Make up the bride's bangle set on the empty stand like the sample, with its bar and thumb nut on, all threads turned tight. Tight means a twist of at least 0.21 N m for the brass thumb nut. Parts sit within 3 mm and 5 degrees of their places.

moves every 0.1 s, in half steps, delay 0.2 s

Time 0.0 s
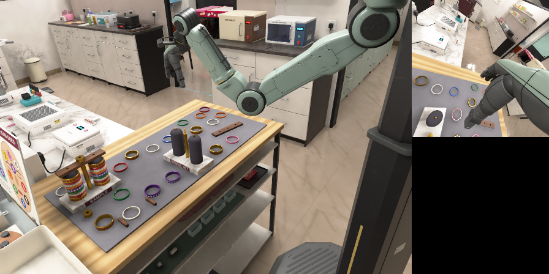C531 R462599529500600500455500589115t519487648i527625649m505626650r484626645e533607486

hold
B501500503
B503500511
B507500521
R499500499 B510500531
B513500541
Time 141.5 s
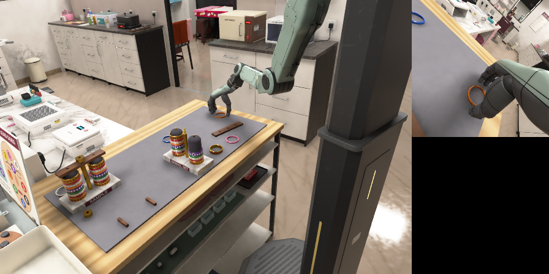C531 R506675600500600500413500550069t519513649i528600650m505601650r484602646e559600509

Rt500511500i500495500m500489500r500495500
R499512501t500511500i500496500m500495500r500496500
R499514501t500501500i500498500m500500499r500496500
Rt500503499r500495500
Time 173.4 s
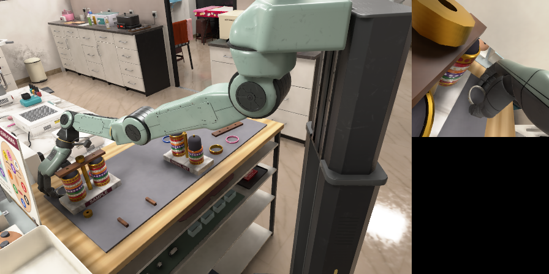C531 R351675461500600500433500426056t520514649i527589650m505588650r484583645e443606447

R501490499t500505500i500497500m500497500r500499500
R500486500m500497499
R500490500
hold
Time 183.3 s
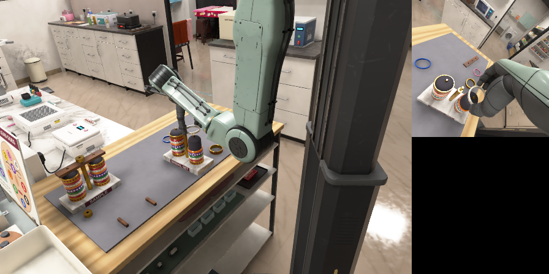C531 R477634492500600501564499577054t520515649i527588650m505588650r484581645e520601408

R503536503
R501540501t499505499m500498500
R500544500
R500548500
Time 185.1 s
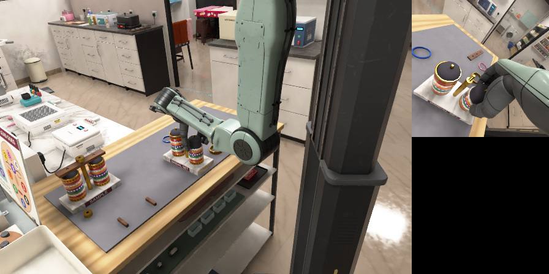C531 R478652492500600501564499577057t519513648i527589650m505589651r484583645e523601405

R499466499500492500500t500493500i500511499m500511499r500517500
R497456500500482500500t500493500i500510499m500510499r500515500
R494452500500474500500t500496500r500511500
R487454499500468500500t501500500i500503500
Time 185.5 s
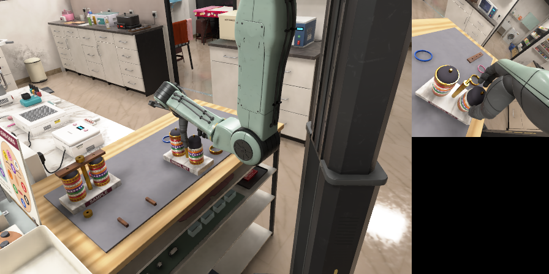C531 R478646492500600501561499580073t519508649i527600650m505600650r484597646e523601405

R477460498500466500500t501502500r500503500
R469468498500464500500t500503500
R458472498500464500500
R449476499500464500500
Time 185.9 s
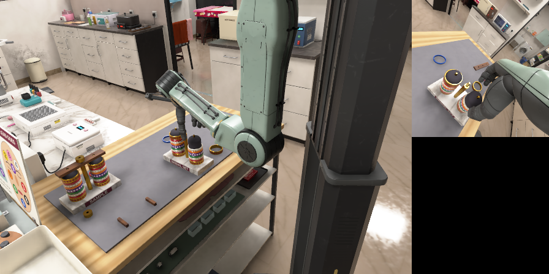C531 R474636492500600501539499592079t520506648i527604650m505604650r484604646e525601403

R445482497500464500500
R442488497500466503500
R439492497500466503500
R439494497500464500500
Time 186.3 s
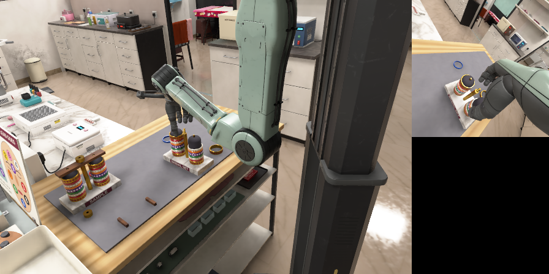C531 R463632491500600501513499599077t519508648i527604650m505604650r484605646e524601404

R439496497500464500500
R439500497499466501500
R439500497500466503500
R440502496501464501500
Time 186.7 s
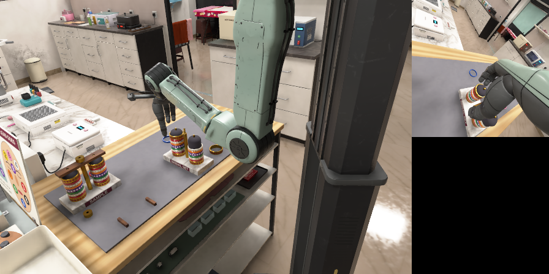C531 R449630491500600501486499599077t519508648i527604650m505604650r484605646e521601407

R440504496500464500500
R440506496499464501500
R439504497500464503500
R439506497499466501500
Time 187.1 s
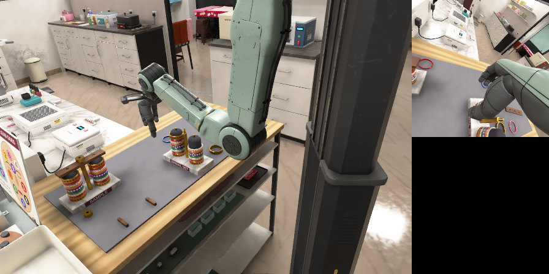C531 R436631490500600501459499591077t519508648i527604650m505604650r484605646e516600411

R439508497499466501500
R441508499501464501500
R442508497501464501500
R442508497499466501500
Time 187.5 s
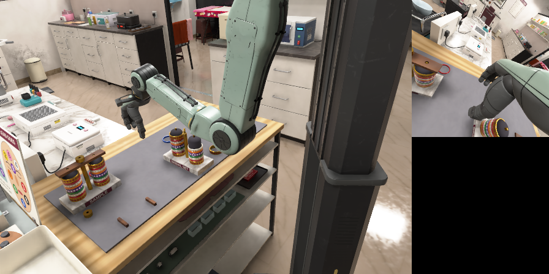C531 R422633489500600500436499577077t519508648i527604650m505604650r484605646e510599416

R440508496499466501500
R439508497499464501500
R441510499499464501500
R441510499499466501500
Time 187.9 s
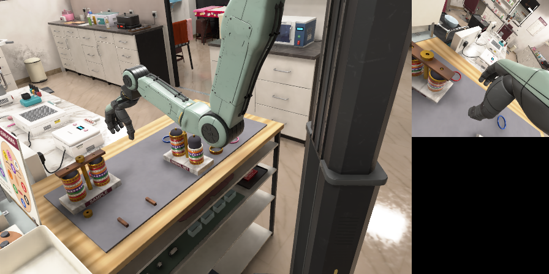C531 R409634488500600500418500557077t519508648i527604650m505604650r484605646e503597422

R442510497501466501500
R442512497501464501500
R440514496499464501500
R442516497499466501500
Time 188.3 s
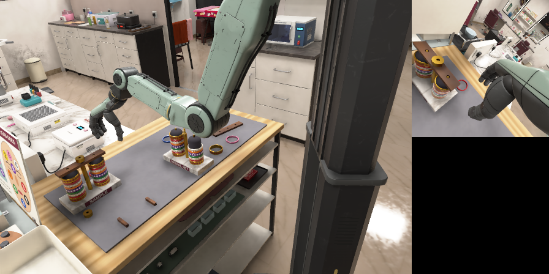C531 R396637488500600500405499532077t519508648i527604650m505604650r484605646e494593429

R442520497500466500500
R445522497500464500500
R452526498499466501500
R460530498500466503500
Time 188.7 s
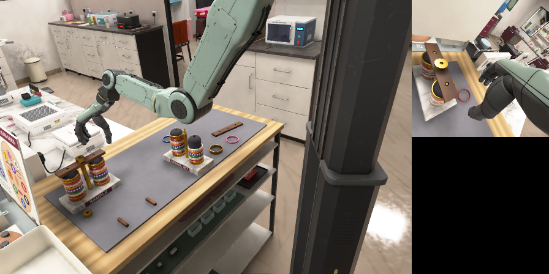C531 R383641487500600500400500505077t519508648i527604650m505604650r484605646e483585437

R474530498501466501500
R484526499500468500500
R493520502499474501500
R499514501499484501500
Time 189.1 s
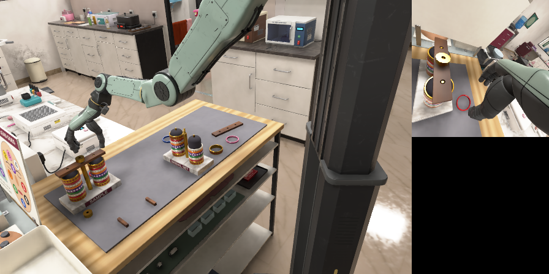C531 R375647487500600500402500479077t519508648i527604650m505604650r484605646e471575445

R501508499500492500500
hold
hold
hold
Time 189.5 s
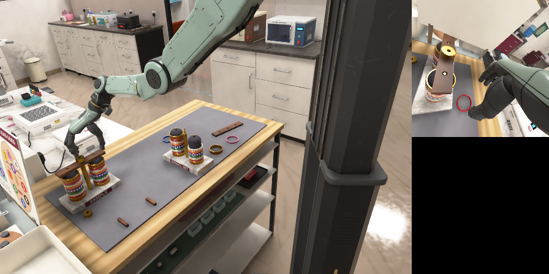C531 R374650487499600499405499468077t519508648i527604650m505604650r484605646e466568451

hold
R500506500e500506500
R500520500e500520500
R500536500e499532501
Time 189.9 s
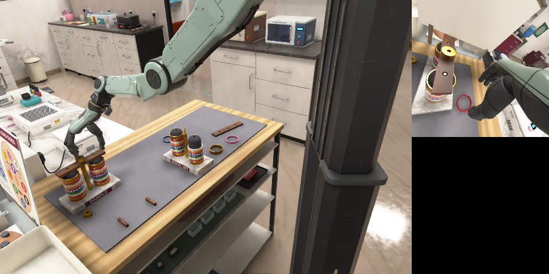C531 R374650487499600500405499468077t519508648i527604650m505604650r484605646e466568451

R500548500e496534504
R499546501e496534504
R499542501e499538501
R500540500e500542500
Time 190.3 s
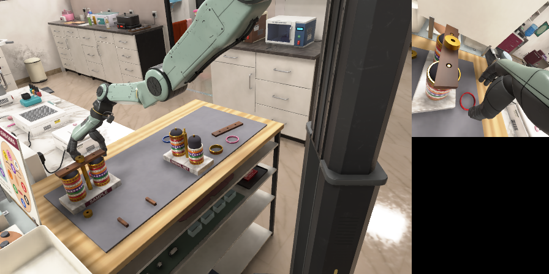C531 R374659487500600499405499468077t519508648i527604650m505604650r484605646e466573451

R501540499e501544499
R500538500e501542499
R500532500e503546497
R500518500e504538496
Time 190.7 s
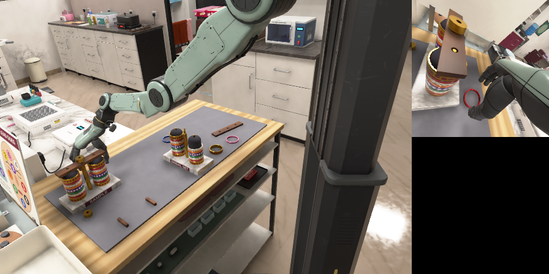C531 R374668487499600499405499468077t519508648i527604650m505604650r484605646e465582451

hold
hold
hold
hold
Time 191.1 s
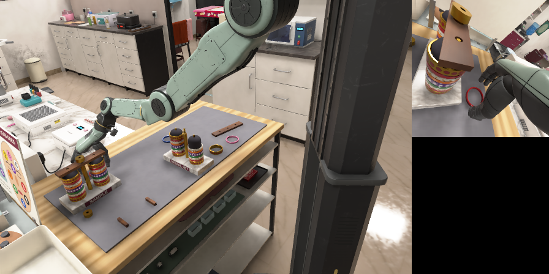C531 R374671487499600499405499468077t519508648i527604650m505604650r484605646e466589451

R500504500t500501500i500499500
R500520500t500505500i500495500m500496500r500496500
R500534500t500508500i500492500m500493500r500493500
R500526500t500510500i500490500m500490500r500490500
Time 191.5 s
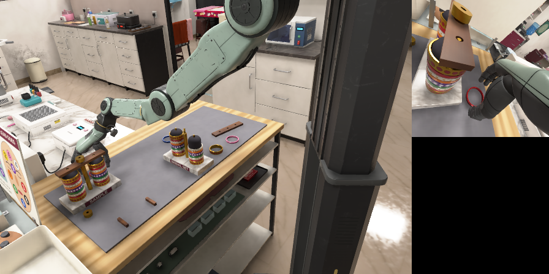C531 R374672487499600499405499468077t519508648i527604650m505604650r484605646e466589451

R500512500t500511500i500489500m500489500r500489500
R500508500t500511500i500489500m500489500r500489500
Rt499511500i500495500m500495500r500495500
R499510499t499511500i500496500m500496500r500496500
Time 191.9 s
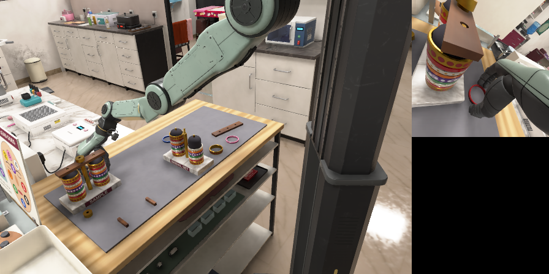C531 R374675487500600500405500469059t520514649i527592650m505592650r484593646e463585453

R499512499t499502500i500499500m500500499r500496500
hold
Rt499505499i500498500m500499500r500496500
R501510499
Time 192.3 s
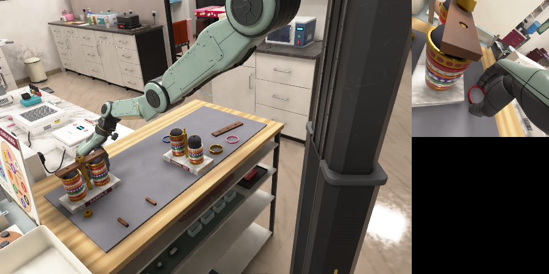C531 R374675487500600500405500469055t520514649i527588650m505589649r484586646e462583453

R503506497
R503500497
R501496499
R501490499i500498500m500498500r500499500
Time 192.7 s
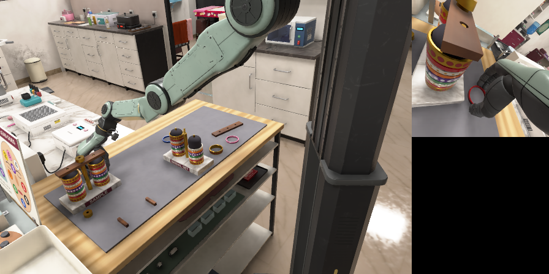C531 R374675487500600499405499469054t520515649i527588650m505589650r484583646e463585453

R500484500
Rt501505500
R500496500
hold
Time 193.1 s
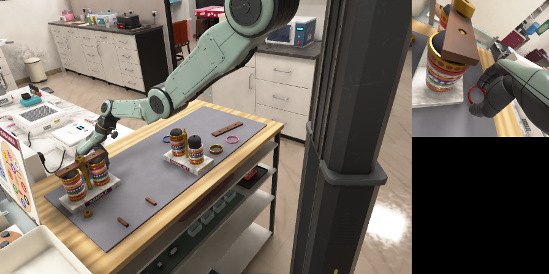C531 R374673487499600500405499468054t520515649i527588650m505589650r484582646e465587452

hold
hold
R501490499e500492500
R500476500e500476500
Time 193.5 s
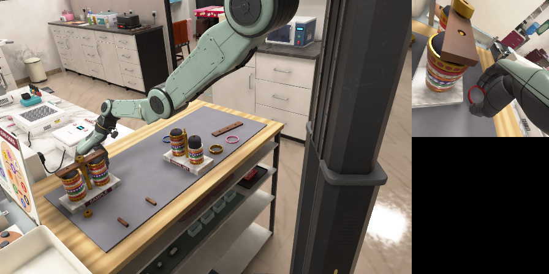C531 R374673487500600499405499468054t520516649i527589650m505589650r484582646e465588451

R500460500e501466499
R500450500e503464497
R501450499e503464497
R500456500e501460499
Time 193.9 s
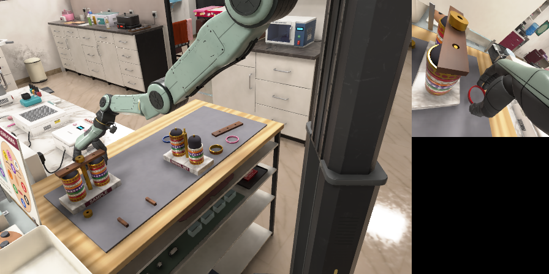C531 R374666487499600499405499469054t520516649i527589650m505589650r484582646e466584451

R500460500e500458500
R500460500e500458500
R500462500e499456501
R500474500e493450504
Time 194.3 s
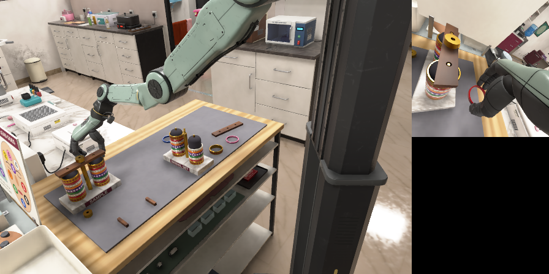C531 R374657487499600500405499468054t520516649i527589650m505589650r484582646e466575451

R500488500e494468503
hold
hold
hold
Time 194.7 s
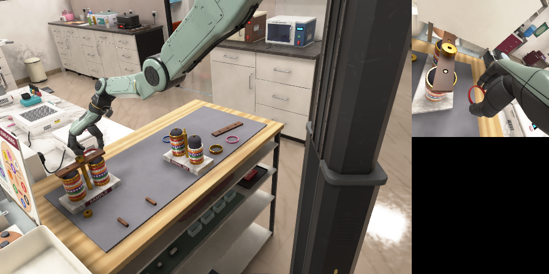C531 R374652487499600500405499468054t520516649i527589650m505589650r484582646e465566452

hold
R501494499
R500488500
R500478500500508500500
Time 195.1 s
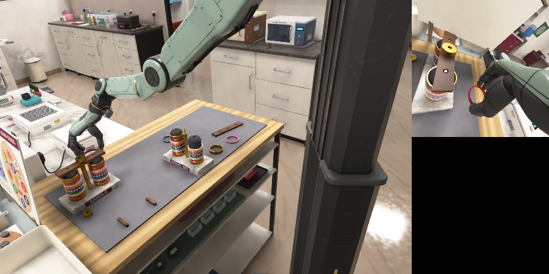C531 R374652487499600499405499468054t520516649i527589650m505589650r484582646e465566451

R500468500500516500500
R507464498501524499500
R514462500501530499500
R527464501500532500500
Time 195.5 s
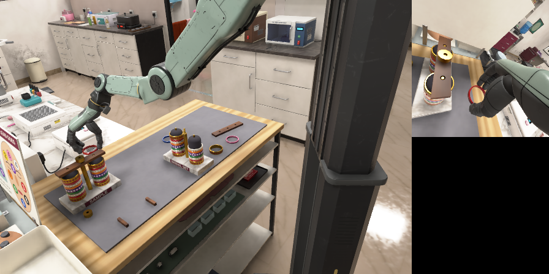C531 R374646487499600500403499477054t520516649i527589650m505589650r484582646e469571448

R537466502500534500500
R547470503500536500500
R552472503500536500500
R557478501499536499500
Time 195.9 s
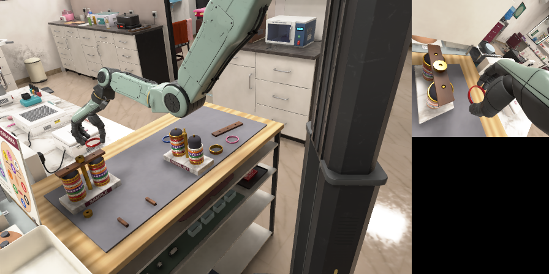C531 R381638487499600500400499502054t520516649i527589650m505589650r484582646e478582440

R557482501499534499500
R557486501501534499500
R557488504501536499500
R558490503499536499500
